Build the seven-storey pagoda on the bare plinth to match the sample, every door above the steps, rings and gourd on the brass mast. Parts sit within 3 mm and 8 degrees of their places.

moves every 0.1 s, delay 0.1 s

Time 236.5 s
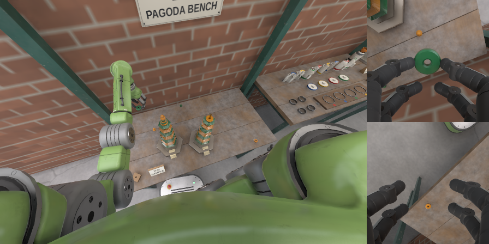C561 R613658284500600500411500546057t518463646i518536647m482536646r482464647e545615254 L425652368500600500401500512031t518523647i518476647m482484645r482518645e436602292

L512472511500501500500m500499500
L506485505500501499500t500497499i500504499m500498500r500501500
L502495501i500503500r500501500
Lt500498499
Lr500501500
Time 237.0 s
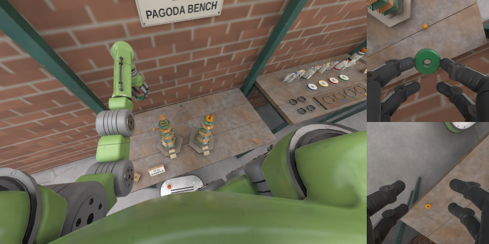C561 R613658284500600500411500546057t518463646i518536647m482536646r482464647e545615253 L431639373500600499401500515032t518523647i518475647m482482646r482520646e437592298

hold
Lt500497499i500506499m500501500r500499500 B499498500
Lt500495499i500507498m500503500r500497499 B499493501
Li500508498m500504499r500496499 B498487502
L502499499i500507498 B496482503
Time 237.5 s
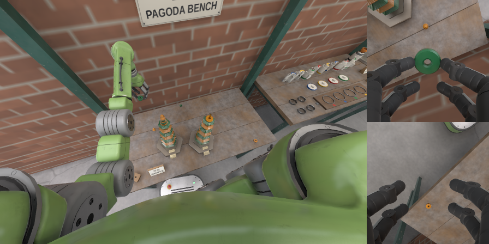C561 R613657284500600500411500546057t518463646i518536647m482536646r482464647e546615253 L431640373500600500401500515032t518523647i518475647m482482646r482520646e438592298

Lt500496499i500505499m500499500r500500501 B495478503
Lt500497499r500502501 B494473504
Li500504499m500497501 B493468505
Li500503499r500502500 B492464505
Lt500498499r500502500 B492460505
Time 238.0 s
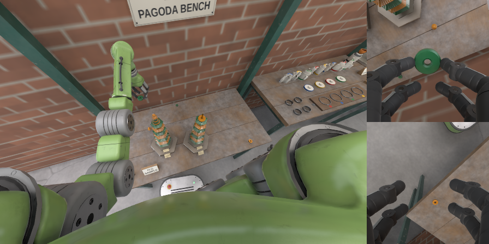C561 R613657284500600500411500546057t518463646i518536647m482536646r482464647e546615253 L431639373500600500401500515032t518523647i518476647m482483645r482519646e438592298

Lm500499500 B491456506
B490452507
Lt500496499i500506498m500502499r500498499 B490449508
Lt500494499i500509498m500505499r500495499 B489446508
Lt500493498i500510497m500506498r500494498 B488443508
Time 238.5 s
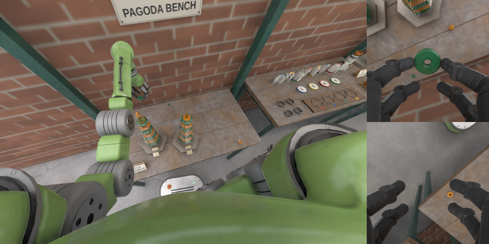C561 R613658284500600500411500546057t518463646i518536647m482536646r482464647e546615253 L431639373500600500401500515032t518523647i518475647m482482646r482521646e438592298

B488441508
Lt500495498i499507498m500501500r500499500 B488439509
Lt500496499i499506499m500497501r500503501 B487437509
Lt500497499i499505499m500496501r500504501 B487436509
Li499504499m500496501r500504501 B487435509
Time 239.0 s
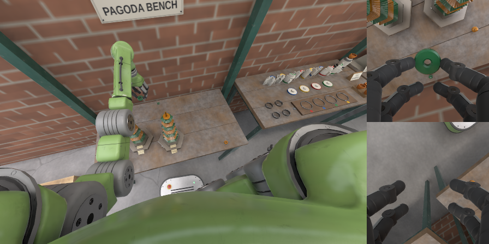C561 R613658284500600500411500546057t518463646i518536647m482536646r482464647e546615253 L431639373500600500401500515031t518523647i518476647m482486645r482516645e438592298

Li499503499m500497501r500503501 B487435510
Li499505499m500500501r500501500 B486435510
Lt500495498i499508498m500502499r500497499 B487435509
Lt500494499i499509498m500504499r500496499 B487436509
Li499508498 B487437509
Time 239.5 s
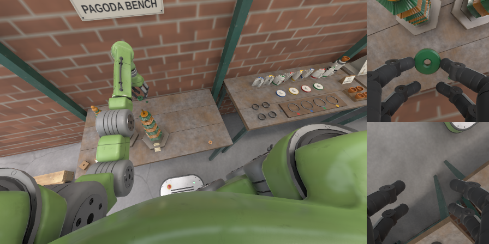C561 R613658284500600500411500546057t518463646i518536647m482536646r482464647e545614254 L431639373500600500401500515031t518522646i518476647m482483646r482519645e438592298

Li499508498 B487439509
Lt500496498i499507498m500499500r500501500 B488441509
Lt500497499i499505499m500497501r500503501 B489444508
Li499504499m500496501 B489446507
Lt500497499i499504499r500503501 B489449507
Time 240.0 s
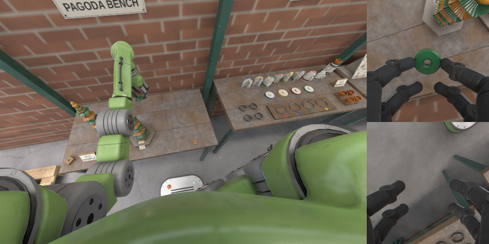C561 R613658284500600500411500546057t518463646i518536647m482536646r482464647e545615254 L431639373500600500401500515031t518523647i518476647m482485645r482517645e437592298

Li499503499 B490453507
Lt500498499i499503499m500498500r500502500 B491457506
Lt500497499i499505499m500501500r500499500 B492460506
Lt500495499i499508498m500503499r500497499 B493465505
Lt500492498i499512497m500507498r500493498 B494469505
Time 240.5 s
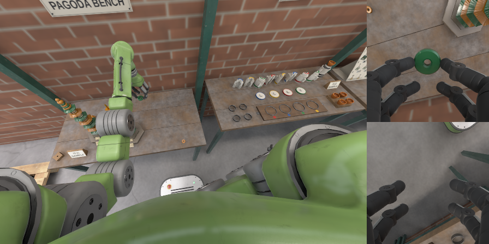C561 R613658284500600500411500546057t518463646i518536647m482536646r482464647e545614254 L431639373500600500401500515032t518523646i518475647m482482646r482520646e437592298

Li499511497 B494474504
Lt500494499i499509498m500502500r500498500 B495478503
Lt500496499i499507498m500498501r500502501 B497484502
Li499506499m500496501r500504501 B498489502
Lt500497499i499505499m500496501r500504501 B499494501
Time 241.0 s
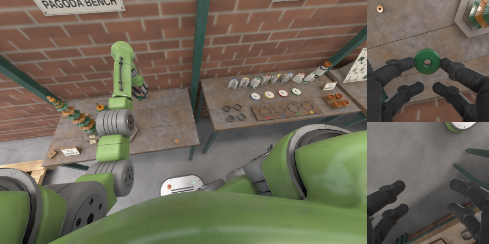C561 R613658284500600500411500546057t518463646i518536647m482536646r482464647e545614254 L431639373500600500401500515031t518522647i518476647m482487645r482515645e437592298

Li499503499m500496501r500504501
Lt500498499i499503499m500497501r500503501
Li499503499r500503500
Li499503499m500498500r500502500
Lt500497500i499505499m500501500r500499500
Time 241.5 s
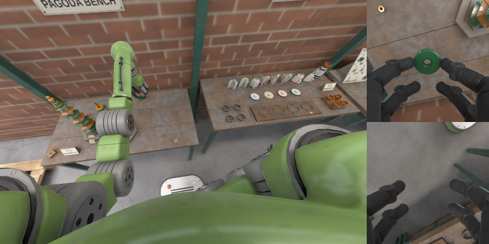C561 R613658284500600500411500546057t518463646i518536647m482536646r482464647e546614253 L431639373500600500401500515032t518523647i518475647m482482646r482520646e438592298

Lt500494499i499509498m500504499r500495499
Lt500493498i499511497m500507498r500493498
Lt500494498i499508498m500503499r500497499
Lt500496498i499506498m500499500r500501500
Lt500497499i499505499m500497501r500503501
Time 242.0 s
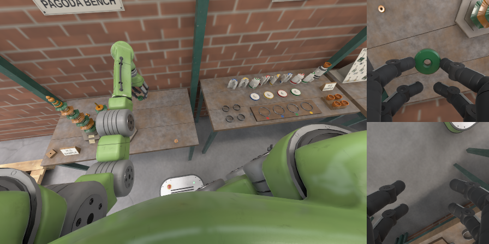C561 R613658284500600500411500546057t518463646i518536647m482536646r482464647e545615253 L431639373500600500401500515030t518522647i518476647m482487644r482516645e438592298

L496499498i499504499m500496501r500504501
L486498496500498500500t500497499i499504499
L473495493500495500500i499503500
L459490489500493500500i499505499m500500501
L448486487500490500500t501495499i499508498m500503500r500498500
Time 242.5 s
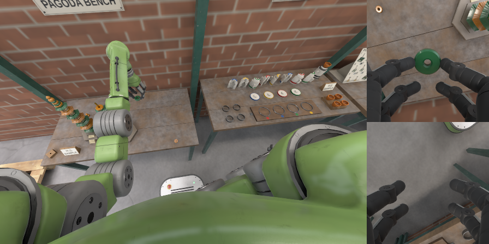C561 R613658284500600500411500546057t518463646i518536647m482536646r482464647e545614253 L425638372500600500401500511031t518523647i518475647m482483645r482520646e435592297

L441483485500486500500i499509498m500503499r500497500
L438481485500484500500i499507498
L437482485500483500500t500496499i499505499m500499500r500501500
L438486485500484501500t500497499i499504499m500498501
L440492486500486501500i499504499m500497501r500503500
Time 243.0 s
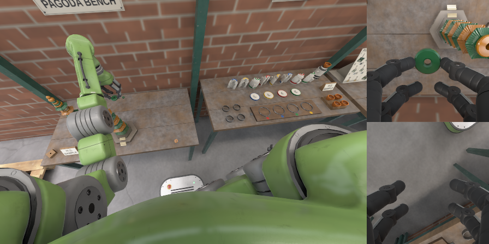C561 R613658284500600500411500546057t518463646i518536647m482536646r482464647e545614254 L394629365501600500401501486031t519522647i518476647m482485645r482517646e421585295

L449497489500490501500t500498499i499503499e473495501
Re500500500 L462501492500493500500i499503499m500498500e479500502
L476503495500496501500i499503499
Lt500495499i499507498m500502499r500498500
L499500499t500493498i500510497m500506498r500494498
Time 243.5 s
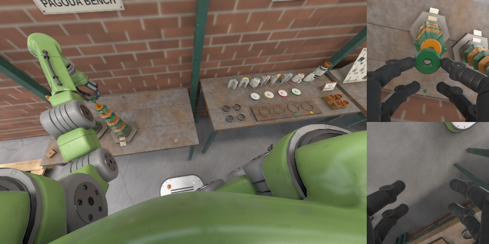C561 R613657284500600500411500546057t518463646i518536647m482536646r482464647e546614253 L370627360501600499405500469032t519523647i518475647m482482646r482520646e408581296

Lt500492498i500511497m500507498r500493498
Lt500493498i500510497m500504499r500496499
Lt500495499i500508499m500500501r500501501
L500501499t500497500i500505499m500496502r500504502
L500506498m500495501r500505501
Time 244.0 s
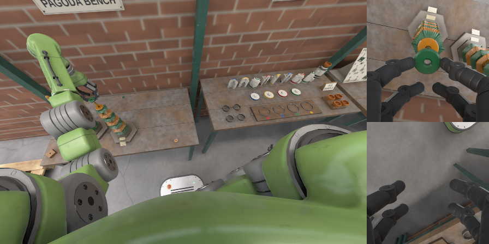C561 R613657284500600500411500546057t518463646i518536647m482536646r482464647e545614253 L369627360500600500405499469030t519522647i518476647m482488644r482515644e408581296

L500511498t499497499i500504499m500496501r500504501
L500510498t499498499i500503499m500497501r500503501
L500506499t500498499
L500504499m500498500r500502500
L500505499i500503499
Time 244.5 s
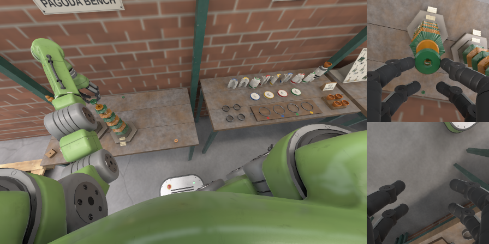C561 R613657284500600500411500546057t518463646i518536647m482536646r482464647e546614253 L369631360500600499405499469031t518523647i518476647m482482646r482520646e408584295

L500508499
L500512499t500497499i500504499m500501500r500499500
L501515499t500495498i500506498m500503499r500497499
L501517499i500508498m500504499r500496499
L500516500t500495499
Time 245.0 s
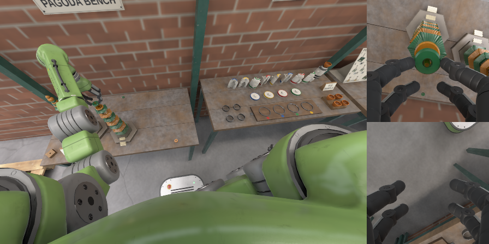C561 R613657284500600500411500546057t518463646i518536647m482536646r482464647e546614253 L369636360500600499405499469031t519522647i518476647m482482646r482520646e408587295

L500513499m500503499r500497499
L500507499501500500500
Lt500496499i500506499m500499500r500501500
Lt500497499i500505499m500498501r500502501
Li500504499m500497501r500503501
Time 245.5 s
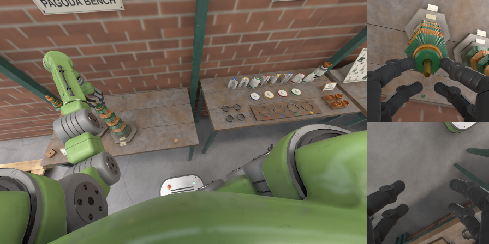C561 R613657284500600500411500546057t518463646i518536647m482536646r482464647e545614254 L369642360500600500405500469030t519522647i518476647m482486645r482517645e408591295

Lt500498500i500503500
Lt500499500i500501500m500500499r500500499
L500500499t500501500i500499500m500501499r500499499
Lm500500499r500500499
L500499499t500502500i500498500m500498500r500502500
L501491499t500503500i500498500m500497501r500503501
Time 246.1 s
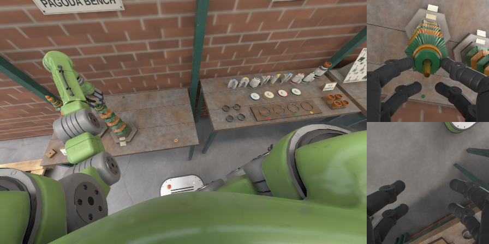C561 R613657284500600500411500546057t518463646i518536647m482536646r482464647e545614253 L369642360500600500405500469033t519523647i518474647m482484645r482518644e408591295

L501480499t500505500i500495500m500493501r500506501
L501471499t500507500i500493500m500487501r500510501
L502467499i500495500m500488501r500510501
L510472498i500498500
L521481497t500498500i500503500m500499501r500501501
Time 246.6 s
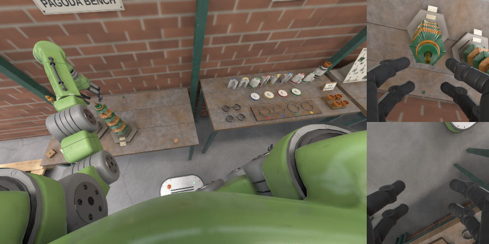C561 R613657284500600500411500546057t518463646i518536647m482536646r482464647e546614253 L369631360500600500405500469047t519531647i518468647m482472646r482528646e408584295

L536495495
L548505493
L555517491499500499500
L558525491
L558532490
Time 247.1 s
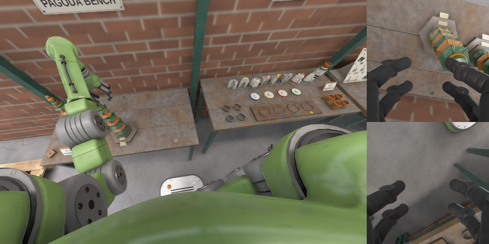C561 R613657284500600500411500546057t518463646i518536647m482536646r482464647e545614253 L389629357499600501405499469043t519529647i518471647m482471647r482529647e420586289

L556537490
L553541490
L550543490
L547545490
L546547490
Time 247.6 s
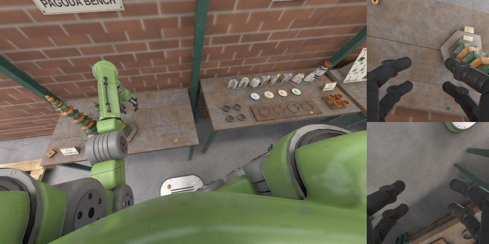C561 R613657284500600500411500546057t518463646i518536647m482536646r482464647e545614254 L418648352499600500405500469043t519529647i518471647m482471647r482529647e434599278

L544549490
L542550491
L540551490
L539551490
L538552491
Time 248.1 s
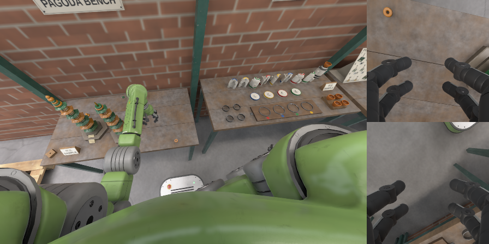C561 R613657284500600500411500546057t518463646i518536647m482536646r482464647e545614254 L441675347500600499405499469043t519529647i518471647m482471647r482529647e443611271

L539552491
L540551491
L541549492
L541545493
L539539493
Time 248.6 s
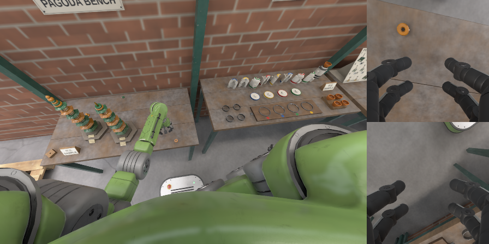C561 R613657284500600500411500546057t518463646i518536647m482536646r482464647e545614254 L463702343499600499405499469043t519529647i518471647m482471647r482529647e449621270

L533529495
L525519497
L514509498
L504503499
hold
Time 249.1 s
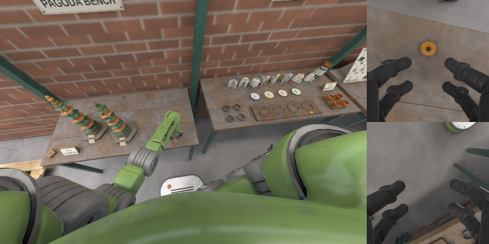C561 R613657284500600500411500546057t518463646i518536647m482536646r482464647e545614253 L478716340500600500405499469043t519529647i518471647m482471647r482529647e455623273

hold
L499511499
L499522499
L499530499
L499533499501499500500t500496500i500503500m500503500r500497500
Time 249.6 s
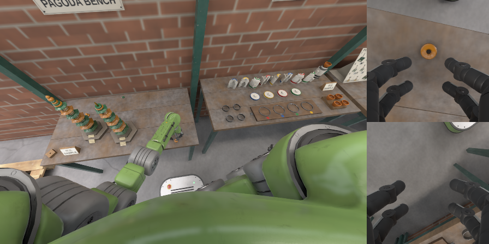C561 R613657284500600500411500546057t518463646i518536647m482536646r482464647e545614254 L478721340500600500405500469043t519529647i518471647m482471647r482529647e456625275

L499529499t500494500i500506500m500505500r500491500
L499520499t500494500m500505500r500495500
L499510500t500494500i500506500m500505500r500495500
Lt500495500i500506500m500505500r500496500
Lt500497499i500503499m500503499r500497499
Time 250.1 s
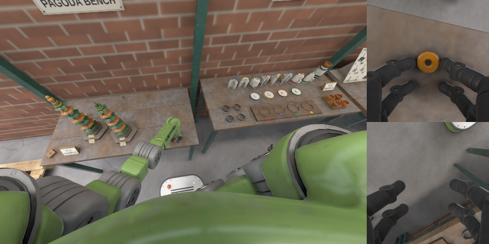C561 R613657284500600500411500546057t518463646i518536647m482536646r482464647e545614254 L478733340500600500405500468030t519522647i518477647m482477647r482523647e457626280

Lt500494497i500509497m500508497r500492497
Lt500490496i500515495m500512495r500487495
Lt500489497i500515495m500512496r500488496
L500501498t500490497i500515495
Lt500490497i500516495r500496499
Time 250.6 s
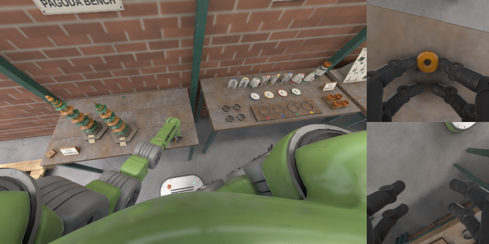C561 R613657284500600500411500546057t518463646i518536647m482536646r482464647e545614254 L478733340500600500405500468025t519520646i518479646m482489642r482510642e457626280

Li500515495r500499500
Lt500491497i500514496m500500501r500500501
Lt500492497i500512496m500498501r500502501
L500497499t500493498i500512497m500497501r500502501
L500491499i500511497m500497501r500503501
L500483500t500493498i500510497e496501489
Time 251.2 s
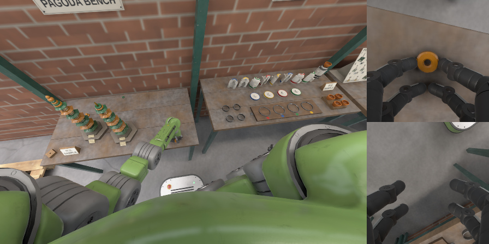C561 R613657284500600500411500546057t518463646i518536647m482536646r482464647e545614253 L478732340500600500405500468025t518520646i518479646m482490643r482509643e457626280

L499479499t500493498m500498501r500502501e495501488
L499477499e496500490
L500478500r500501500
L500484500t500494498i500509497r500501500
L500490500i500509498m500499500
